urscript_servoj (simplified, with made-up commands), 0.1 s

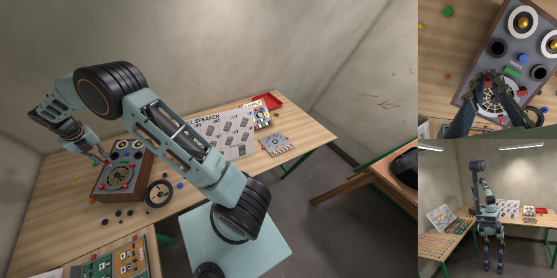R joints -32 51 18 71 -16 61 29, 484 419 976, 0 1 -100, 39 -92 0, 15. Torso joints 419. Base. Head -24 52. Camera -12 104 1549, 56 -25 -79, -41 -91 0
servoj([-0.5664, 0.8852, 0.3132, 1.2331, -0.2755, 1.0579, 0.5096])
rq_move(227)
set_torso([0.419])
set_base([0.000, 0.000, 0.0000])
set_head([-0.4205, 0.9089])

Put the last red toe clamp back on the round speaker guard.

servoj([-0.5701, 0.8919, 0.3116, 1.2296, -0.2763, 1.0554, 0.5122])
rq_move(235)
set_base([0.000, 0.000, -0.0001])
set_head([-0.4194, 0.9083])
